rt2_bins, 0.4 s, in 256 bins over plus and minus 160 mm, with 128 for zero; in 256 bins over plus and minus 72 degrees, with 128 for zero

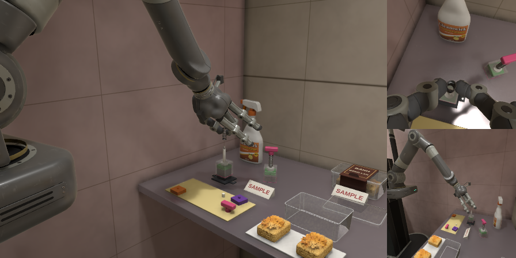R 756 -27 178, 63 -2 -78, -4 -100 0, 9, tips 0 -18 175, 30 107 171, 0 14 178, -30 101 174. Camera -133 -489 454, 81 53 -26, 54 -84 -2

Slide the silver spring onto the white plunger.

0 128 128 108 125 128 128 255 128 128 128 128 128 128 128 128 128 128 128 128
